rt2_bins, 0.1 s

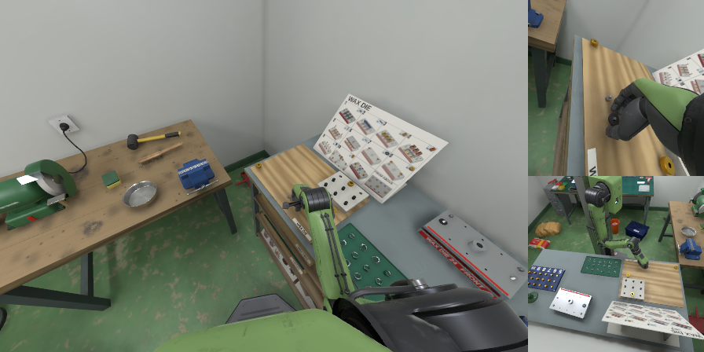R 474 -201 25, 0 0 -100, 99 -17 0, 32, tips 15 23 125, 24 70 125, 6 71 125, -10 40 66. Base. Camera 126 -12 648, 63 -10 -77, -15 -99 0

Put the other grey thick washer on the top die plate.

0 128 128 128 128 128 128 173 128 131 128 128 126 128 128 126 128 128 128 128 128 128 128
